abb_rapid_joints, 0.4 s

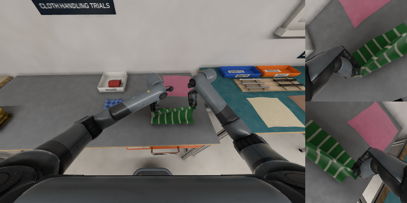R joints 25 36 -21 96 42 -103 22, 530 -267 903, -56 -6 -83, 82 9 -56, 0, tips 15 42 123, 24 52 125, 6 56 126, -13 47 121. L joints 43 18 -51 95 42 -102 70, 491 -25 906, -55 -5 -83, -83 -8 55, 0, tips 16 -38 124, 24 -52 125, 6 -52 125, -13 -48 121. Torso joints 713. Base. Head 0 52. Camera 126 0 1460, 62 0 -79, 0 -100 0
T_ROB_R: MoveAbsJ [25.0,35.7,-20.5,96.4,42.5,-102.7,22.5], vmax, fine, tool0;
T_ROB_R: g_MoveTo 0.0;
T_ROB_R: Set_thumb [15.1,42.5,123.4];
T_ROB_R: Set_index [23.9,51.7,125.3];
T_ROB_R: Set_middle [5.6,55.7,126.2];
T_ROB_R: Set_ring [-12.6,47.2,121.1];
T_ROB_L: MoveAbsJ [42.8,18.4,-51.4,95.4,42.5,-102.1,69.9], vmax, fine, tool0;
T_ROB_L: g_MoveTo 0.0;
T_ROB_L: Set_thumb [16.4,-37.8,124.4];
T_ROB_L: Set_index [23.9,-52.1,125.4];
T_ROB_L: Set_middle [5.6,-52.4,125.4];
T_ROB_L: Set_ring [-12.6,-47.7,121.2];
Set_torso [712.8];
Set_base [0.0,0.0,0.0];
Set_head [-0.1,52.0];

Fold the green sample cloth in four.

T_ROB_R: MoveAbsJ [25.6,35.5,-21.0,95.1,42.2,-102.2,22.2], vmax, fine, tool0;
T_ROB_R: g_MoveTo 0.5;
T_ROB_R: Set_thumb [22.3,78.6,103.6];
T_ROB_R: Set_index [21.7,28.1,113.8];
T_ROB_R: Set_middle [5.6,41.4,118.9];
T_ROB_R: Set_ring [-12.1,47.2,121.1];
T_ROB_L: MoveAbsJ [43.0,18.2,-51.2,94.1,42.9,-101.8,69.4], vmax, fine, tool0;
T_ROB_L: Set_thumb [19.5,-60.4,115.5];
T_ROB_L: Set_index [22.9,-38.3,120.5];
T_ROB_L: Set_middle [5.6,-45.5,122.0];
T_ROB_L: Set_ring [-12.2,-47.7,121.2];
Set_head [0.0,52.0];
